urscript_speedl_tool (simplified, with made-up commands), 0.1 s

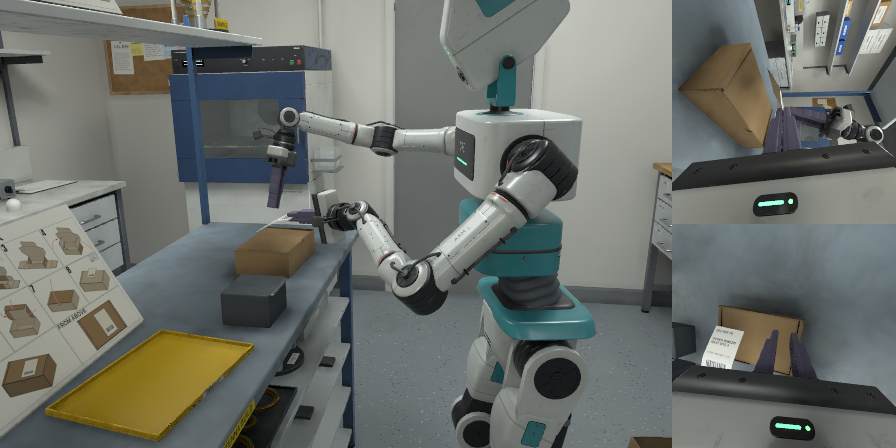R -195 369 1600, -20 96 -21, 23 26 94, 22. L -123 365 1433, -69 15 71, -17 -98 5, 0. Base. Camera 1400, -1 26 96, 100 3 0

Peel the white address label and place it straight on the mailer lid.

right: speedl(in_tool([0.000, 0.000, 0.000, 0.00, 0.00, 0.00]), a=5)
right: rq_move(212)
left: speedl(in_tool([-0.124, -0.027, 0.159, 0.00, 0.00, 0.00]), a=5)
left: rq_move(253)
set_base([0.000, 0.000, 0.00])
